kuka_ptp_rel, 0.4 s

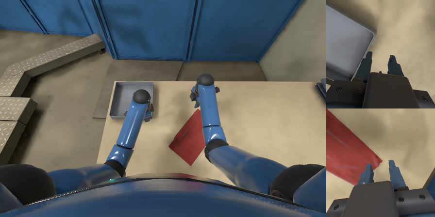R joints -2 19 83 0 -97 -106, 574 -195 922, 10 1 -99, 94 31 10, 36. L joints -18 8 99 -3 -102 -55, 482 96 921, 9 2 -100, -95 -31 -10, 37. Torso joints 776. Base. Head 0 60. Camera 96 -2 1685, 50 0 -87, 0 -100 0

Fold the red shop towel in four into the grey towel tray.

R: PTP_REL {A1 0.10, A2 -3.23, A3 4.80, A4 -0.05, A5 -1.42, A6 2.16}
L: PTP_REL {A1 -1.06, A2 -0.39, A3 0.70, A4 -0.11, A5 -0.18, A6 -1.24}
